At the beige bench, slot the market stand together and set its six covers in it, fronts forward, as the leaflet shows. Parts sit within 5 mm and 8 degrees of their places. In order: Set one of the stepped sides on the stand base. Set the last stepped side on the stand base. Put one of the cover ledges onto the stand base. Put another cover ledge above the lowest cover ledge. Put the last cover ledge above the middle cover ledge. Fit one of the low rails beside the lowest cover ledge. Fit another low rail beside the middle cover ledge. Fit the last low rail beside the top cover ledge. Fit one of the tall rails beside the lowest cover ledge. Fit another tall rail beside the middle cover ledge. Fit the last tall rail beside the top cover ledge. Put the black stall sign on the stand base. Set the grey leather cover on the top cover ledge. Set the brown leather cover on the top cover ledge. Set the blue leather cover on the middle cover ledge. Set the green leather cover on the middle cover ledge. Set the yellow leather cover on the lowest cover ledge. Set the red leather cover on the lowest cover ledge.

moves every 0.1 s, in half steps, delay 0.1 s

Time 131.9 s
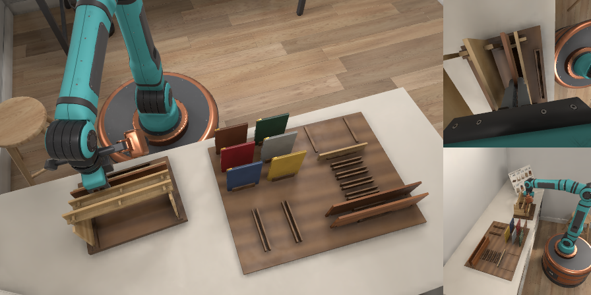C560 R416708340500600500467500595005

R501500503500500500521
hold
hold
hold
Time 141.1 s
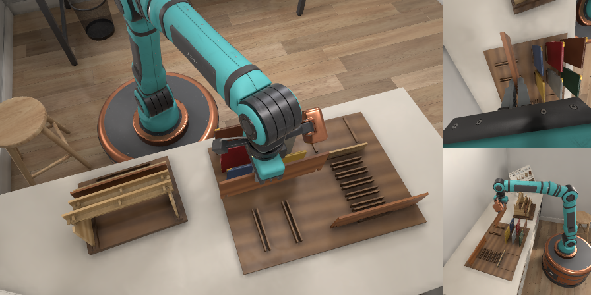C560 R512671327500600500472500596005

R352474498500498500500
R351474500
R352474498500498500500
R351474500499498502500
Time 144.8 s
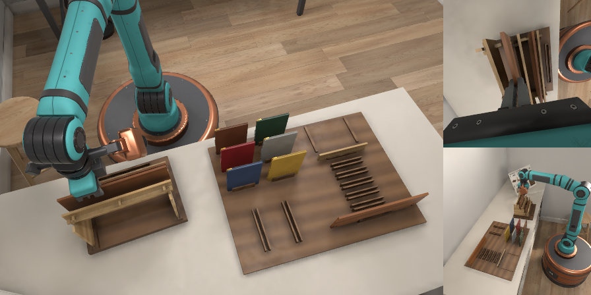C560 R421686326500600500467500595005

R499510508
R500510506
R500510506
R500510504
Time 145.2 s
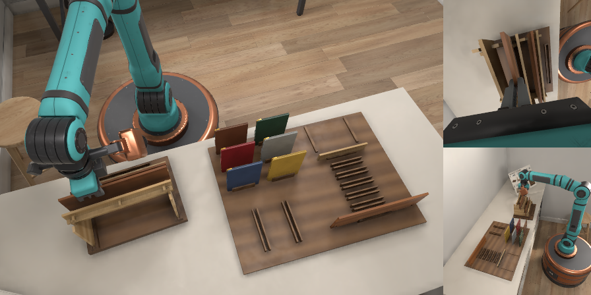C560 R420688327500600500467500595005

R500510504
R501512503
R501512503
R501512503
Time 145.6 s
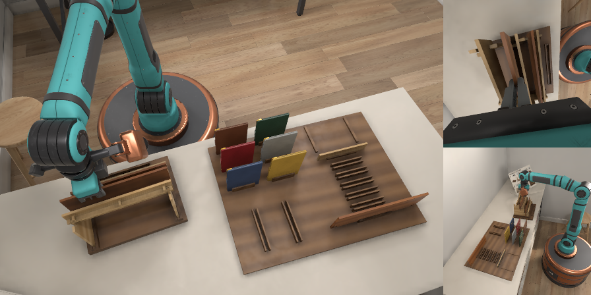C560 R420690327500600500467500595005

R501512503
R501512503
R501512503
R501514503
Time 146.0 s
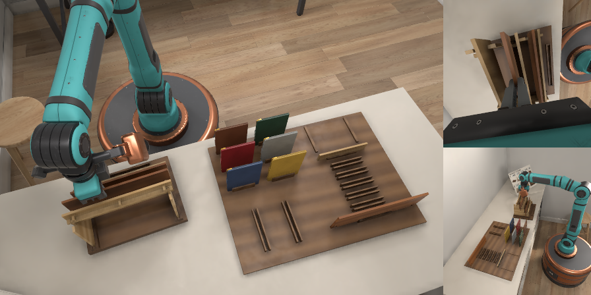C560 R420692327500600500467500595005

R499514502
R499514502
R499512502
R501510503
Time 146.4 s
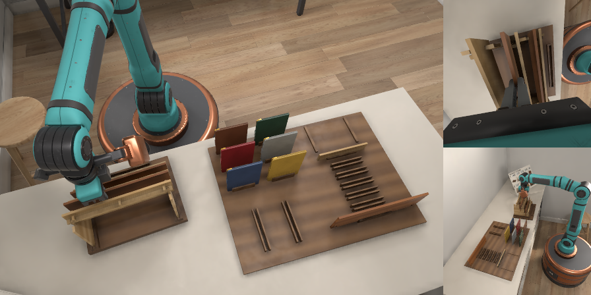C560 R420695327500600500467500595005

R501506503
hold
hold
R501500503500500500521
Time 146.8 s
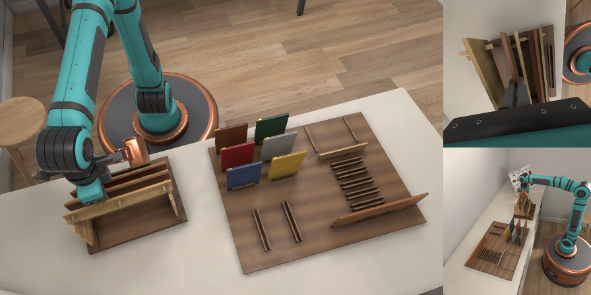C560 R420696327500600500467500595005

hold
hold
hold
R500492504
R501472503
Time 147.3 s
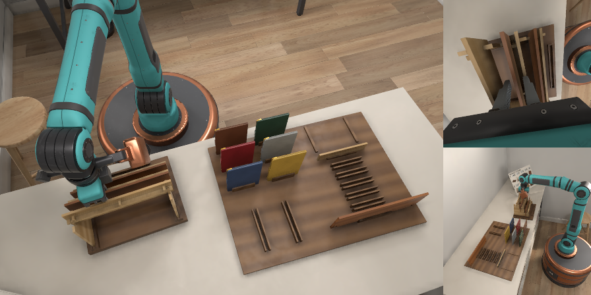C560 R420696327500600500467500595026

R501444503
R506410502
R514390502
R542394502
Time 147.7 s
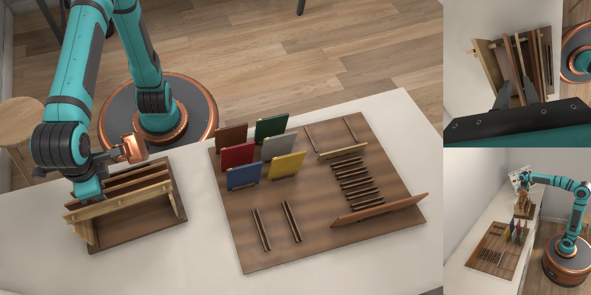C560 R420690327500600500467500595026

R573416501
R606454500
R628484498500502500500
R642504497
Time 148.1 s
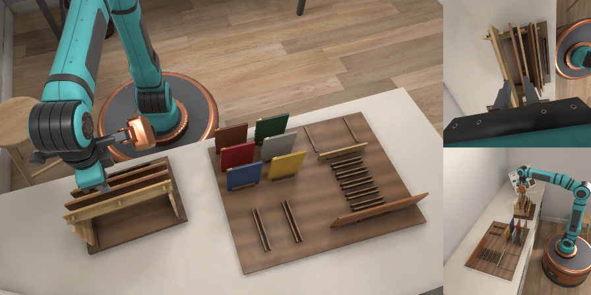C560 R432675326500600500467500595026

R645510498
R645514498
R645514498501502498500
R648516497
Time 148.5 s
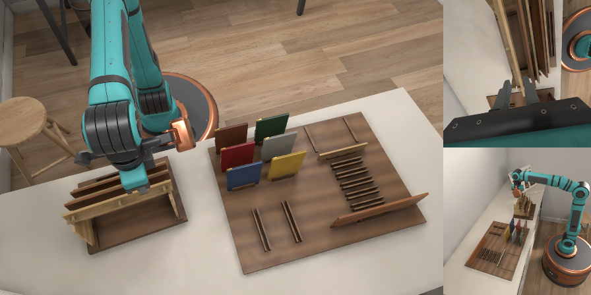C560 R454677326499600500468500595026

R648518497501502498500
R648516497498502499500
R648516497
R648516497499502497500
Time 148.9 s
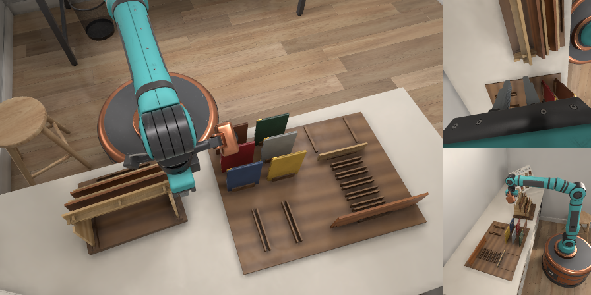C560 R477680325499600500470500595026

R646516497501502498500
R646516497501502498500
R646516497
R646518497499502497500
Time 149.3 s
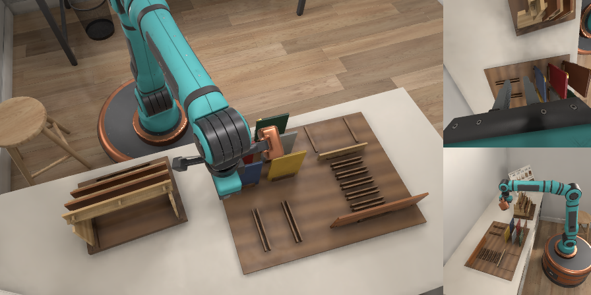C560 R501683324499600500471500596026

R645518498499502497500
R645518498
R646516497501502498500
R646516497501502498500
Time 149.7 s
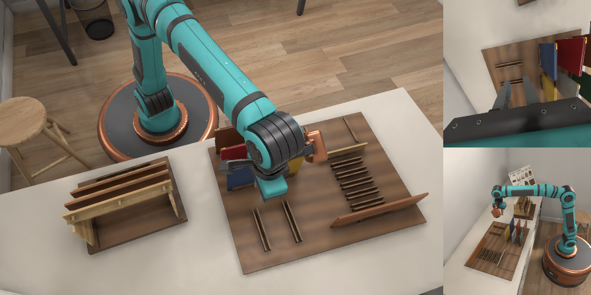C560 R521685323499600500472500596026

R644518496
R643520498498502499500
R643522498498504499500
R643524498
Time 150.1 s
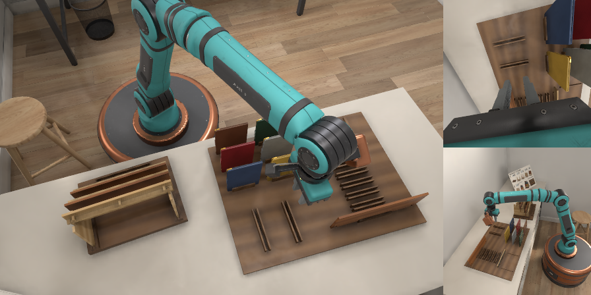C560 R547689322499600500473500596026

R642526497
R640530496501502498500
R638536495
R635544497
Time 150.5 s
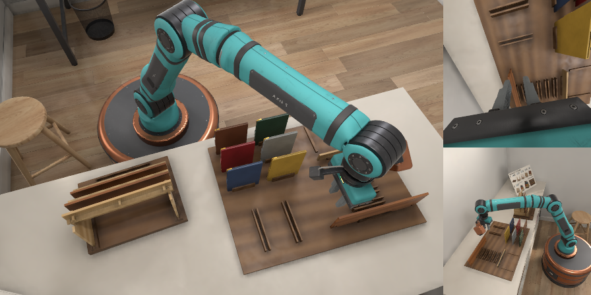C560 R567693322499600499475500597026

R625552495
R598556497
R567554499
R534538501
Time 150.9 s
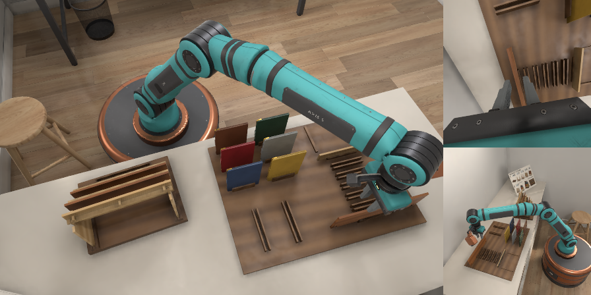C560 R587701321499600500475500597026

hold
R502504501
hold
hold
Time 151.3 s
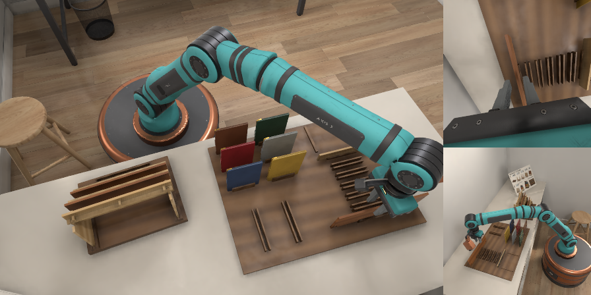C560 R592706321500600500475500597026

hold
hold
hold
R496496500
R494496500
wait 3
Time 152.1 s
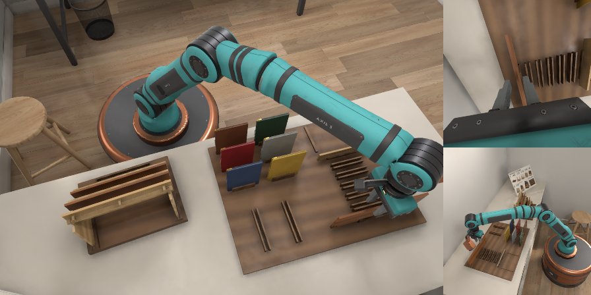C560 R592706321500600500475500597026

hold
R497520501
R497544501
R497556501
R497550501
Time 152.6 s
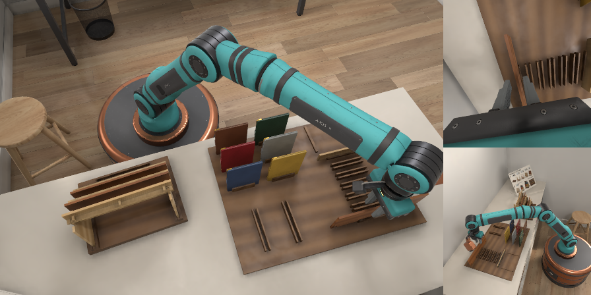C560 R592710321500600500475500597026

R497532501
hold
hold
hold
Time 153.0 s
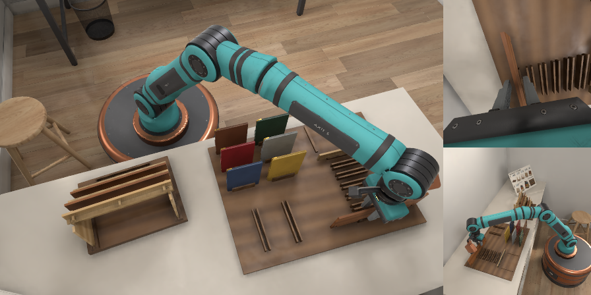C560 R592716321500600500475500597026

hold
R497496501500502500474
hold
hold
hold
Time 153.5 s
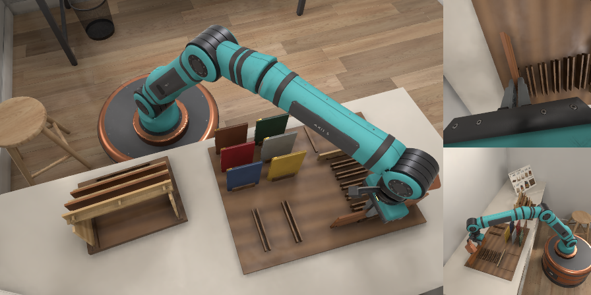C560 R592716321500600500476500597005

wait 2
R497484501
R497460501
R496426500
R491392501
R477370499
